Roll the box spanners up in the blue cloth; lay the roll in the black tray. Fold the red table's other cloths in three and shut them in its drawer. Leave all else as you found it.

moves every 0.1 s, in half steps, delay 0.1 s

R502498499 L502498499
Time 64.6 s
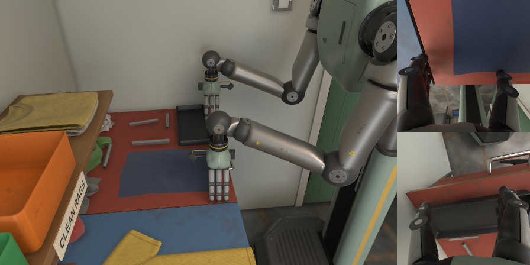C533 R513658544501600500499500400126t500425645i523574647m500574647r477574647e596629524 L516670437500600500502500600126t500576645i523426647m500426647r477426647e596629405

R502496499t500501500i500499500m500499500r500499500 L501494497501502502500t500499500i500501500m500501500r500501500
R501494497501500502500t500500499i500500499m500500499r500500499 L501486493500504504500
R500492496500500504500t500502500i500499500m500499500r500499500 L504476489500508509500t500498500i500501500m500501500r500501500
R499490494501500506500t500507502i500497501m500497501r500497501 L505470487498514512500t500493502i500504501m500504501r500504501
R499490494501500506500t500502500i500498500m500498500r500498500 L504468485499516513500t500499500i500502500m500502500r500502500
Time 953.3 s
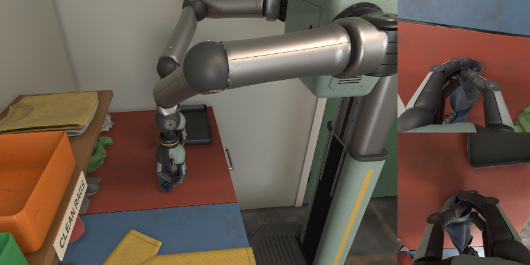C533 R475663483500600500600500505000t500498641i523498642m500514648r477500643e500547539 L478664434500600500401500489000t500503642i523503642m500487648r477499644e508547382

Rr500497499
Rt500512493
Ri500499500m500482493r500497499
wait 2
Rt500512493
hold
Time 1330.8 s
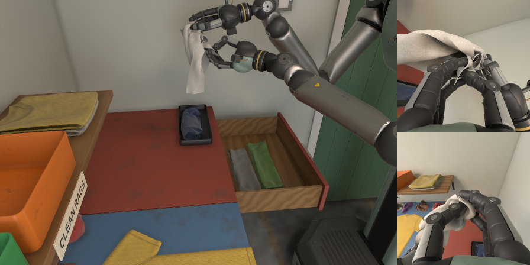C533 R498555496403521485485500599000t500497641i523501643m500514647r477501643e613612506 L512569479414496551520405526000t500501640i523500643m500485648r477500643e607586373

R495518525500504494500 L496462489498496480500
R498522521501504491500 L494460489495496478500
R502524514501504489500 L493460492495496478500
R505524509501504489500 L493464492498496480500
R506526506501504489500 L496466493498498482500
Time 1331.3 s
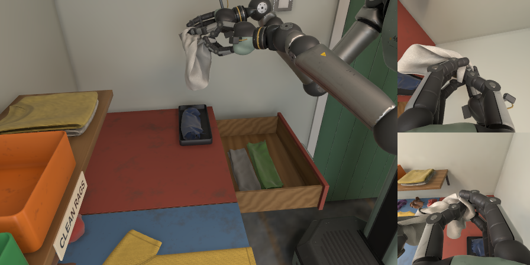C533 R496562502405529489489500599000t500497641i523501643m500514648r477501643e612612510 L510558475414516548499404529000t500501640i523501643m500485648r477500643e601576374

R505522503501502491500 L498472492498498486500
R505516503502502493500 L498478494499498490500
R504508501 L499486498498498494500
L502492499
Lt500492496
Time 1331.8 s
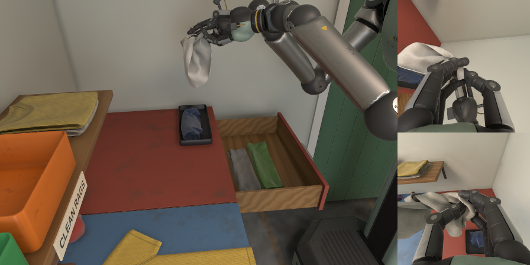C533 R497567503407535491490500600000t500497641i523501643m500514648r477501643e612612513 L509553474415524546489405530000t500500640i523501643m500485648r477500643e598572377

hold
hold
Li500501500m500517494
hold
Lt500492496
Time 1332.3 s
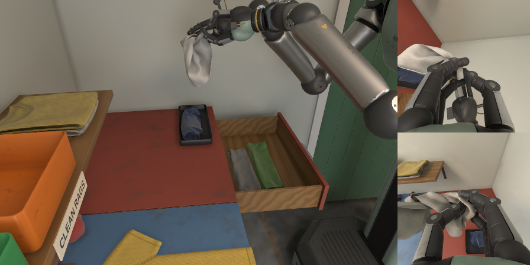C533 R497567503407535491490500600000t500497641i523501643m500514648r477501643e612612513 L509553474415524546489405530000t500500640i523501642m500485648r477500643e598571377

Lr500501500
hold
Lt500491495
Li500501500m500518493
hold
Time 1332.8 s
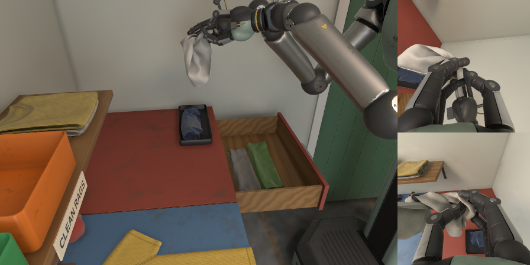C533 R497567503407535491490500600000t500497641i523501643m500514648r477501643e612612513 L509553474415524546489405530000t500500640i523501642m500485649r477501643e598571377

Rt500511495
Rt500506497i500502501m500488496r500502501
R504498499t500497501i500507502m500493498r500506502
Rt500491503i500510503m500497499r500509503
Rt500490503r500508503
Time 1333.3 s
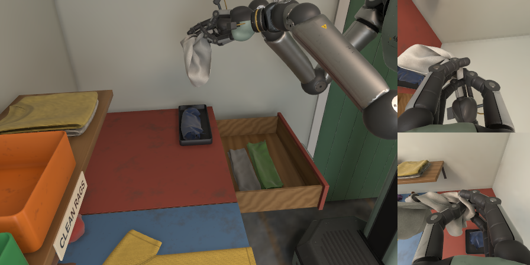C533 R497567503407535491490500600000t500496642i523503644m500514648r477503644e612612513 L509553474415525546489405530000t500500640i523502642m500485649r477501643e598571377

Rt500490503m500497499
Rt500492502i500503501m500499499r500503501
Rt500495501i500504501m500502500r500504500
Rt500498500
hold
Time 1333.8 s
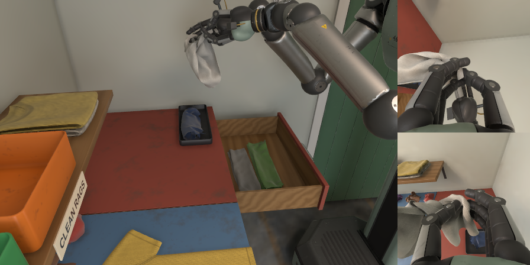C533 R497567503407535491490500600009t500484645i523512646m500512647r477511647e612613513 L509553474415524546489405530000t500500640i523502642m500485649r477501643e598571377

hold
Rt500498500i500503500m500503500r500503500
R504498501
hold
hold
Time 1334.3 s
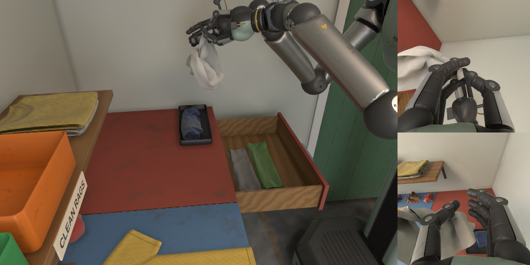C533 R497567503407535491490500600015t500483645i523515647m500515647r477515647e612613514 L509553474415525546489405530000t500500640i523502642m500485649r477501643e598571377

hold
Rt500499500i500501500m500501500r500501500
Rt500497500i500503500m500503500r500503500
hold
hold
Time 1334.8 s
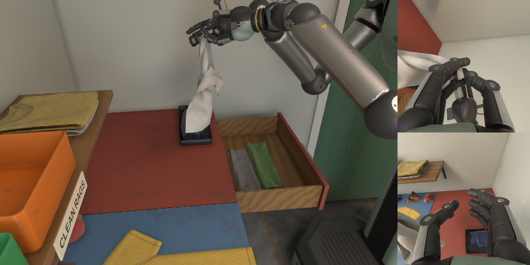C533 R497567503407535491490500600018t500481645i523517647m500517647r477517647e612613513 L509553474415525546489405530000t500500640i523502642m500485649r477501643e598571377

hold
hold
Ri500501500m500501500r500501500
Rt500497500i500503500m500503500r500503500
R504498499
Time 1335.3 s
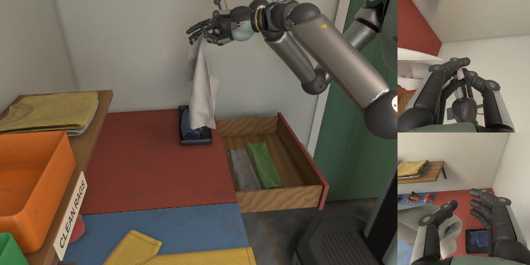C533 R497567503407535491490500600022t500479645i523519647m500519647r477519647e612613513 L509553474415525546489405530000t500500640i523502642m500485649r477501643e598571377

hold
hold
hold
hold
Rt500497500i500503500m500503500r500503500
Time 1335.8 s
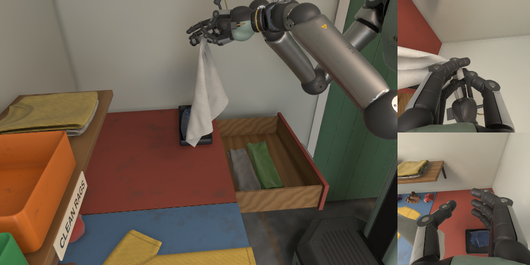C533 R497567503407535491490500600028t500477645i523522647m500522647r477522647e612613514 L509553474415525546489405530000t500500640i523502642m500485649r477501643e598571377

R504498501
Rr500502500
hold
hold
Rr500501500
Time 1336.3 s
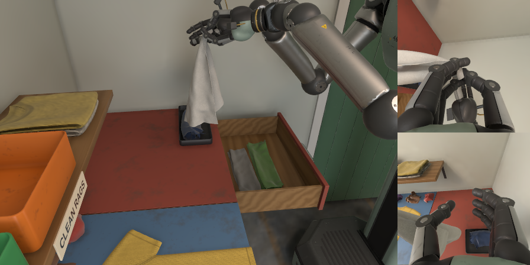C533 R497567503407535491490500600033t500474645i523525647m500525647r477524647e613613514 L509553474415524546489405530000t500500640i523502642m500485649r477501643e598571377

R507496502t500497500i500502500m500503500r500503500
R512496505t500499500i500500499m500501500r500501500
R521498508499500503500t500496500i500504500m500504500r500503500
R531500513499500504500t500500499i500501500m500500499r500501500
R539502517499500504500t500496500i500504500m500503500r500504500
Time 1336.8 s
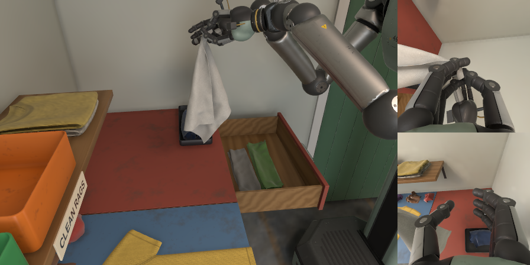C533 R499567504406534491490500600037t500472646i523526647m500527647r477526647e614614513 L509553474415525546489405530000t500500640i523502642m500485649r477501643e598571377

R541502518499500504500t500496500i500504500m500504500r500504500
R526502511t500496500m500504500e517512514
Re501506537
Re496500539
R503500501e497500530
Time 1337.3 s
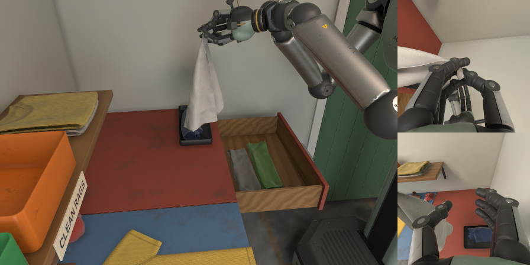C533 R506567507405531491491500600045t500468645i523531647m500531647r477531647e620618518 L509553474415524546489405530000t500500640i523502642m500485649r477501643e598571377

R518506505501500502500t500499500i500501500m500501500r500501500
R534514508500498506500
R540524506499496509500
R537534505499496509500e563526461
R535540504499496509500e566524475
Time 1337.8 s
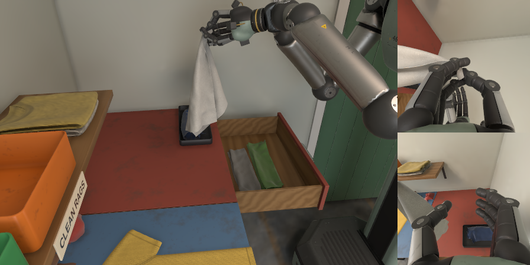C533 R512571509405528490489500599047t500467645i523531647m500532647r477532647e627622516 L509553474415525546489405530000t500500640i523502642m500485649r477501643e598571377

R533544504499494509500e567522479
R533546504499494511500e567520485
R532544502499494511500
R534544502499496509500
R534542502499496509500
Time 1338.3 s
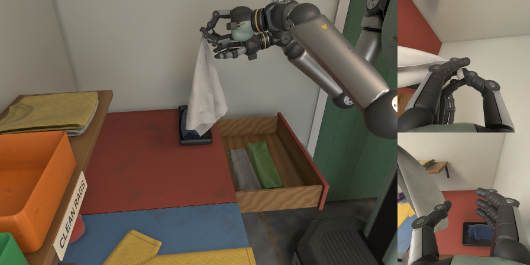C533 R520583510403519485485500599047t500467645i523531647m500532647r477532647e646628511 L509553474415525546489405530000t500500640i523502642m500485649r477501643e598572377

R532540501499494509500
R528538502499494509500
R522532504499496509500
R519526500
R513514500
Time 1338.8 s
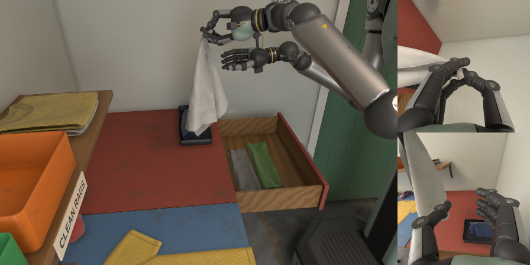C533 R528593510402511481481500598047t500467645i523531647m500532647r477532647e662630512 L509553474415525546489405530000t500500640i523502642m500485649r477501643e598571377

R506504500501500502500
hold
hold
hold
hold
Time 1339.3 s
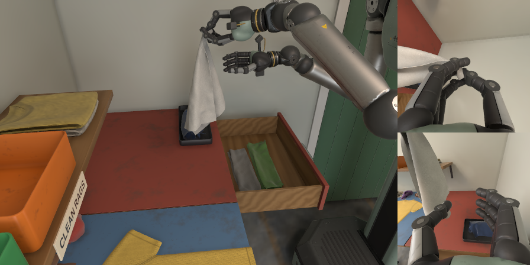C533 R529596510402510481481500598047t500467645i523531647m500532647r477532647e665630512 L509553474415525546489405530000t500500640i523502642m500485649r477501643e598571377

hold
hold
hold
hold
hold
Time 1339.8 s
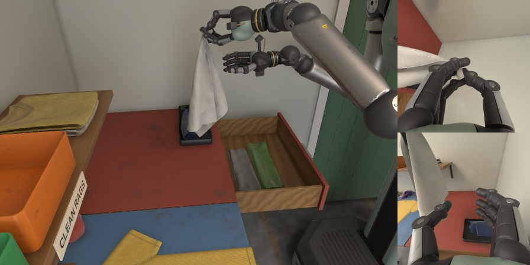C533 R529596510402510481481500598047t500467645i523531647m500532647r477532647e665630512 L509553474415525546489405530000t500500640i523502642m500485649r477501643e598571377

hold
hold
hold
hold
hold
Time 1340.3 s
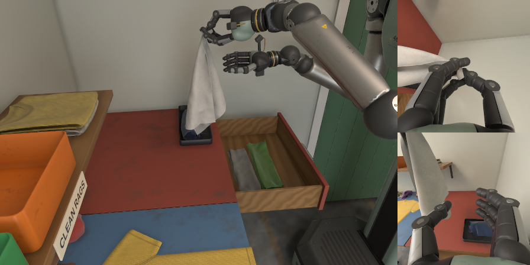C533 R529596510402510481481500598047t500467645i523531647m500532647r477532647e665630512 L509553474415525546489405530000t500500640i523502642m500485649r477501643e598571377

hold
hold
hold
hold
hold
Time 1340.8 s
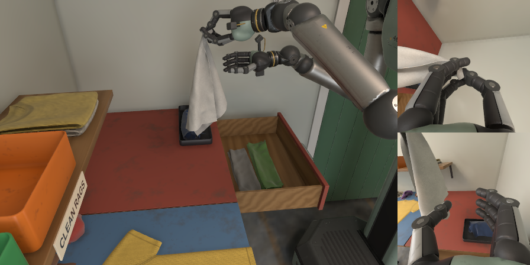C533 R529596510402510481481500598047t500467645i523531647m500532647r477532647e665630512 L509553474415525546489405530000t500500640i523502642m500485649r477501643e598571377

hold
hold
hold
hold
hold
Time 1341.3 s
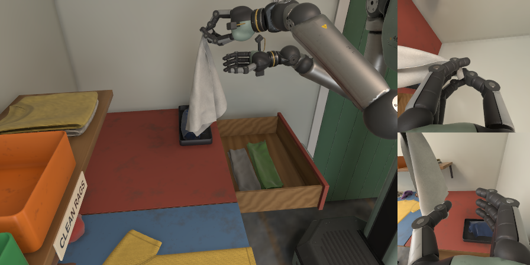C533 R529596510402510481481500598047t500467645i523531647m500532647r477532647e665630512 L509553474415525546489405530000t500500640i523502642m500485649r477501643e598571377

hold
hold
hold
hold
hold
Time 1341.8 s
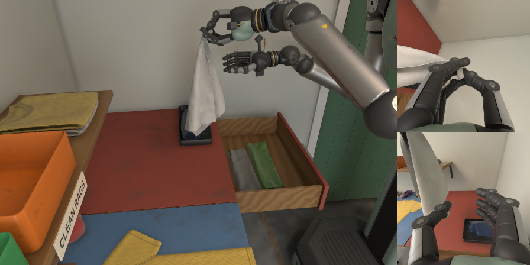C533 R529596510402510481481500598047t500467645i523531647m500532647r477532647e665630512 L509553474415525546489405530000t500500640i523502642m500485649r477501643e598571377

hold
hold
hold
hold
hold
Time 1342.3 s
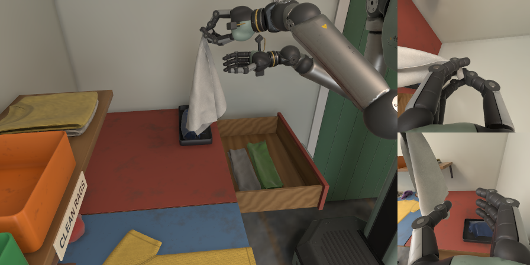C533 R529596510402510481481500598047t500467645i523531647m500532647r477532647e665630512 L509553474415525546489405530000t500500640i523502642m500485649r477501643e598571377

hold
hold
hold
hold
hold
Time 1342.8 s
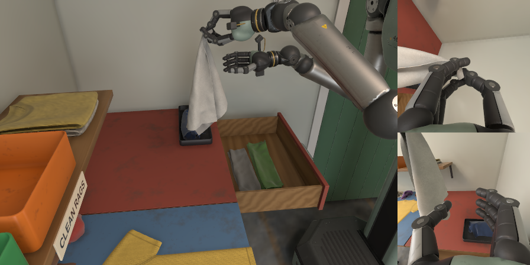C533 R529596510402510481481500598047t500467645i523531647m500532647r477532647e665630512 L509553474415525546489405530000t500500640i523502642m500485649r477501643e598571377

hold
hold
hold
hold
hold
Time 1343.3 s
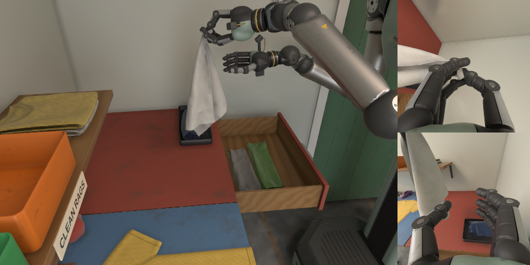C533 R529596510402510481481500598047t500467645i523531647m500532647r477532647e665630512 L509553474415525546489405530000t500500640i523502642m500485649r477501643e598571377

hold
hold
hold
hold
hold
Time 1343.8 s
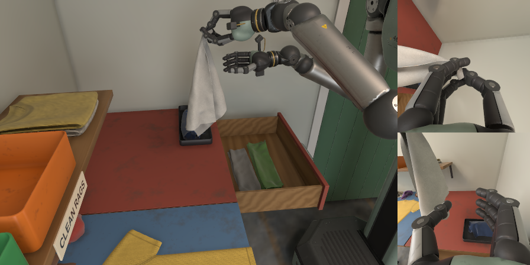C533 R529596510402510481481500598047t500467645i523531647m500532647r477532647e665630512 L509553474415525546489405530000t500500640i523502642m500485649r477501643e598571377

hold
hold
hold
hold
hold
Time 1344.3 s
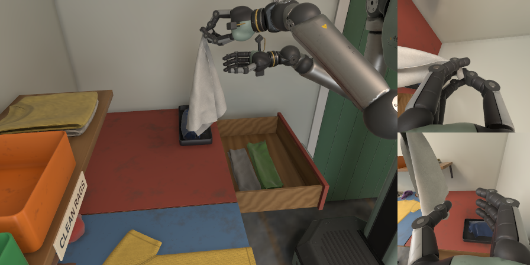C533 R529596510402510481481500598047t500467645i523531647m500532647r477532647e665630512 L509553474415525546489405530000t500500640i523502642m500485649r477501643e598571377

hold
hold
hold
hold
hold
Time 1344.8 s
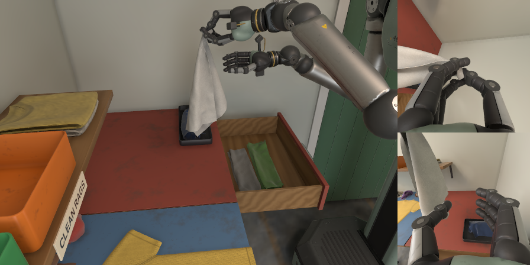C533 R529596510402510481481500598047t500467645i523531647m500532647r477532647e665630512 L509553474415525546489405530000t500500640i523502642m500485649r477501643e598571377

hold
hold
hold
hold
hold
hold
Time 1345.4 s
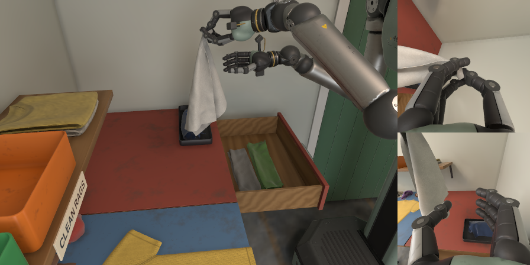C533 R529596510402510481481500598047t500467645i523531647m500532647r477532647e665630512 L509553474415525546489405530000t500500640i523502642m500485649r477501643e598571377

hold
hold
hold
hold
hold
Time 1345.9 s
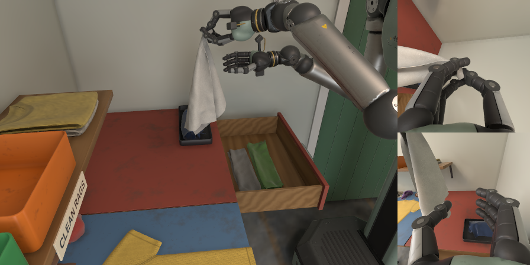C533 R529596510402510481481500598047t500467645i523531647m500532647r477532647e665630512 L509553474415525546489405530000t500500640i523502642m500485649r477501643e598571377

hold
hold
hold
hold
hold
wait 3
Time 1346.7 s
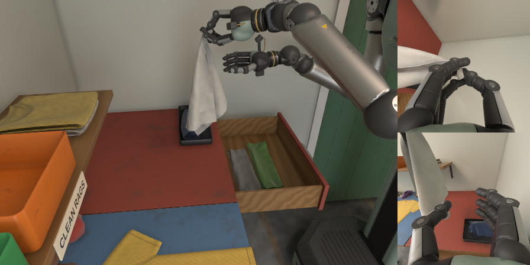C533 R529596510402510481481500598047t500467645i523531647m500532647r477532647e665630512 L509553474415525546489405530000t500500640i523502642m500485649r477501643e598571377

hold
hold
hold
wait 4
R501508496499500503500t500501500i500499500m500499500r500499500 L503494501
R501516489498498507500 L503490503
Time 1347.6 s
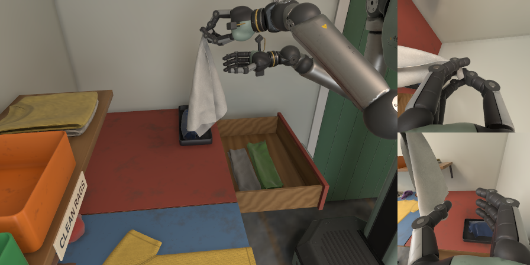C533 R529596510402509481481500598047t500467645i523531647m500532647r477532647e665630512 L509553474415525546489405530000t500500640i523502642m500485649r477501643e598571377

R502522485497498511500 L504486505
R500528481497500516500t500501500i500499500m500499500r500499500e526498496 L502482508
R502532479497500518500m500499500 L502480508
R502536479497500518500t500501500i500499500m500498500r500498500 L503480510
R500536475495498518500i500499500e514500504 L503480510
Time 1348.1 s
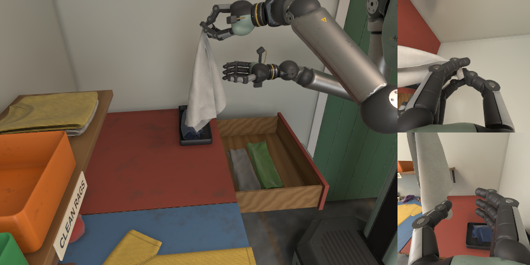C533 R528604505402495480480500598045t500468645i523530647m500530647r477530647e672629509 L509549476415524546489405530000t500500640i523502642m500485649r477501643e596569380

R499536475496498520500t500502500i500498500e509502522 L503478510
R499536477496500520500e503502516 L503478510
R500538479495500518500m500499500r500499500e498500501 L506478511
R501536477497500518500 L505480509
R499532471498498520500t500501500i500499500m500498500r500499500 L502478508
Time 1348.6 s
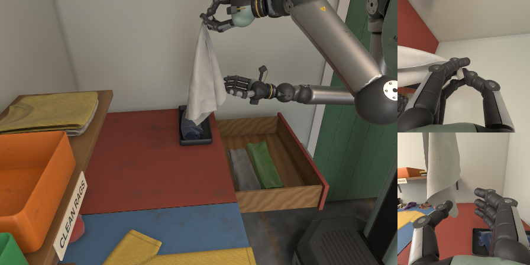C533 R528614499405477480479500598041t500470645i523529647m500529647r477529647e674629511 L509544479415525546489405530000t500500640i523502642m500485649r477501643e594566383

R497528470496498520500m500499500r500499500 L502478508
R492522469495500518500t500502500i500498500m500498500r500498500 L503480510
R491516465495500518500m500499500 L506480511
R490512461496500520500t500502500i500498500m500498500r500498500 L505478509
R489508459496500520500m500499500 L502478508
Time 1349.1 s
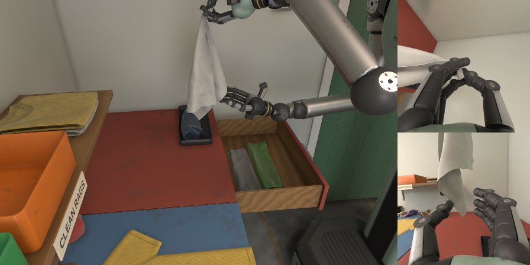C533 R526620489411459481479500598038t500471645i523527647m500527647r477527647e666630509 L509538481415524546489405530000t500500640i523502642m500485649r477501643e592562387

R490506461496500520500t500502500m500498500 L503480510
R489506464495500518500i500499500m500499500r500499500 L505482509
R489506466497500516500 L504482507
R493504471498500513500 L504484505
R495502478499500509500 L504486505
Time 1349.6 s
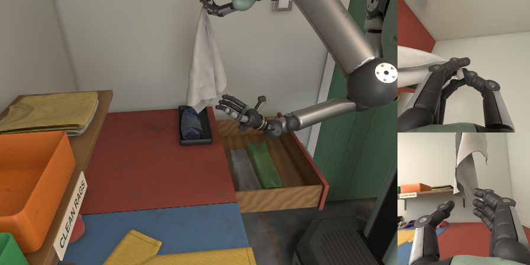C533 R523621480418445483479500598035t500473645i523525647m500525647r477526647e655629507 L509534483415524546489405530000t500500640i523502642m500485649r477501643e591559390

R498500488499500504500
hold
hold
hold
hold
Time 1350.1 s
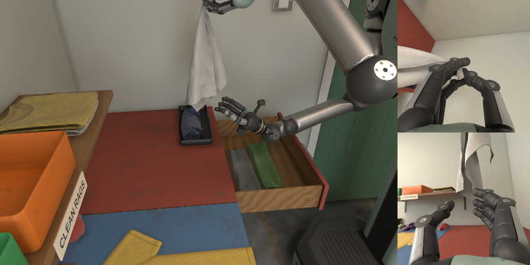C533 R522622478420443483479500598035t500473645i523525647m500525647r477525647e653628507 L509533484415524546489405530000t500500640i523502642m500485649r477501643e591559390

hold
hold
hold
hold
hold
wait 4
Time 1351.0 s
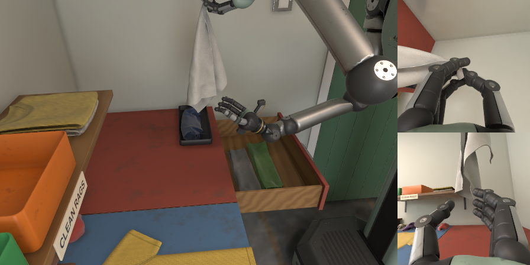C533 R522622478419443483479500598035t500473645i523525647m500525647r477525647e654628507 L509533484415524546489405530000t500500640i523502642m500485649r477501643e591559390

hold
hold
hold
hold
hold
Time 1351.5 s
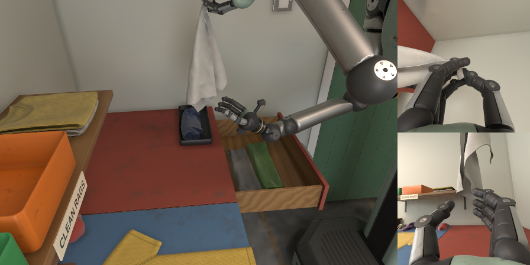C533 R522622478419443483479500598035t500473645i523525647m500525647r477525647e654628507 L509533484415524546489405530000t500500640i523502642m500485649r477501643e591559390

hold
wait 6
R497494499t500501500i500499500m500499500r500499500
R492492496
Re487500511
R499498498e491502519
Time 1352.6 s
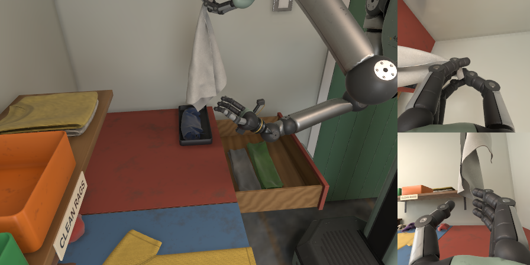C533 R521621478420443483479500598034t500473645i523525647m500525647r477525647e653628506 L509533484415524546489405530000t500500640i523502642m500485649r477501643e591559390

Rt500502500i500499500m500499500r500499500e493502517
R497494497501502502500t500503500
R489488493501504502500t500507498i500497499m500497499r500497499
R482486491500506500500t500502500i500498500m500498500r500497500
R481486491500506500500t500503499r500498500
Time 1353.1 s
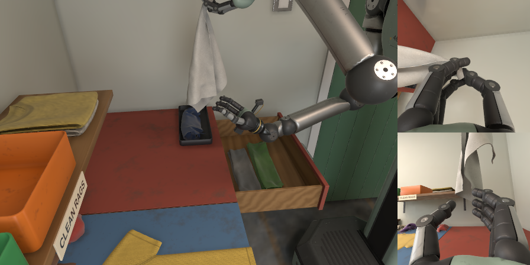C533 R519620477420443484480500598030t500476645i523524646m500524646r477524647e651628509 L509533484415524546489405530000t500500640i523502642m500485649r477501643e591559390

R488490495t500508498i500496499m500496499r500496499e480496498
R497494499t500500501i500499500m500499500r500499500e488500510
Ri500501500m500501500e492502515
R499494498498502501500t500498501i500499501m500498501r500499501
R490486495498504501500t500503499i500499500m500499500r500499500
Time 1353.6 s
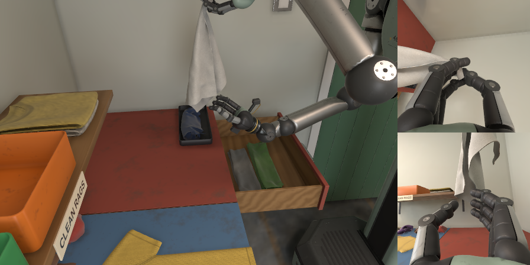C533 R516618476419443486483500599024t500479645i523521646m500521646r477521646e647628509 L509533484415524546489405530000t500500640i523502642m500485649r477501643e591559390

R487480493500504500500t500501500i500499500m500499500r500499500
R490476495t500502500r500499500
R493474498t500499500i500499500m500499500
R496472499
R498470501
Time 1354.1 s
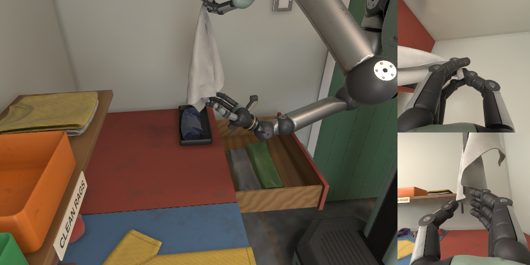C533 R513613475419442488485500599021t500481645i523520646m500520646r477519647e646627507 L509533484415524546489405530000t500500640i523502642m500485649r477501643e591559390

R497470499t500499500
R497474499
R497474499e491498505
R498478501
R498482501
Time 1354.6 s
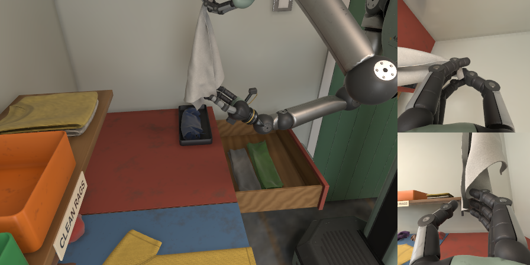C533 R512606474419443488485500599022t500480645i523519646m500519646r477519647e645627507 L509533484415524546489405530000t500500640i523502642m500485649r477501643e591559390

R500488500
R502492499
hold
hold
hold
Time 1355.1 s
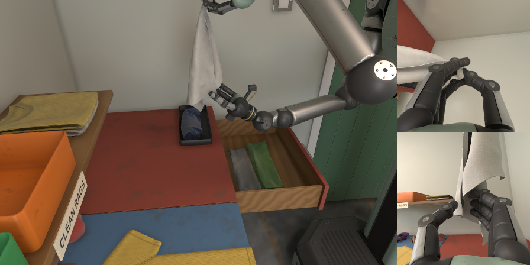C533 R511604474419442488485500599022t500480645i523519646m500519646r477519647e645627508 L509533484415524546489405530000t500500640i523502642m500485649r477501643e591559390

hold
hold
hold
hold
hold
